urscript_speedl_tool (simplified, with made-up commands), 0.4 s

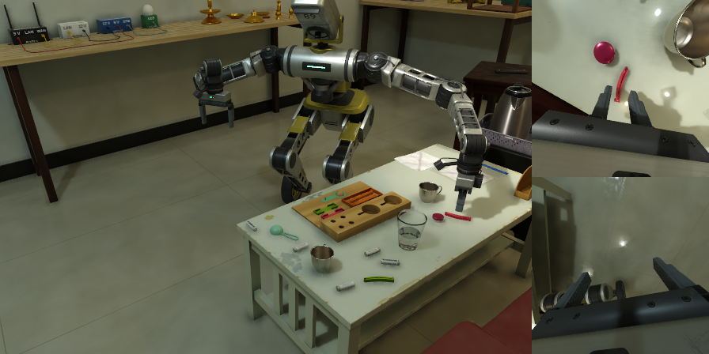R -203 572 1530, 0 100 0, -90 0 43, 110. L 592 730 1146, 0 100 0, 48 0 88, 30. Base. Camera 780, -2 47 88, 100 3 0

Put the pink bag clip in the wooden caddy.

right: speedl(in_tool([0.000, 0.000, 0.000, 0.00, 0.00, 0.00]), a=5)
right: rq_move(0)
left: speedl(in_tool([-0.002, -0.003, 0.020, 0.00, 0.00, 0.02]), a=5)
left: rq_move(185)
set_base([0.000, 0.000, 0.000])
